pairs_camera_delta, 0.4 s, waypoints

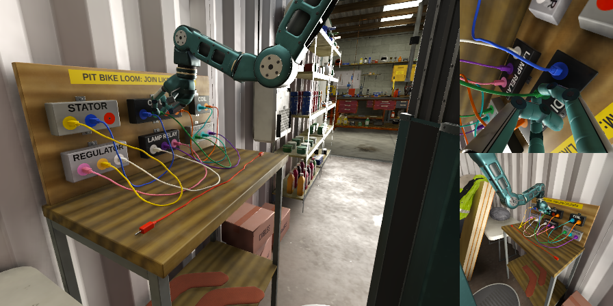R -223 -132 750, -65 54 54, -57 -81 12, 20, tips 0 30 106, 11 6 152, -11 7 152. Base. Camera 267, -2 -96 -27

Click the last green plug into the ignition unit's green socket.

position x=-4 y=+1 z=+2 rotation rx=+0.0 ry=-0.1 rz=+0.0 grip=+14 thumb thumb_x=+0 thumb_y=+0 thumb_z=+0 index index_x=+8 index_y=+5 index_z=+0 middle middle_x=-8 middle_y=+5 middle_z=+0 | base forward=+0 left=+0 turn_left=+0.0
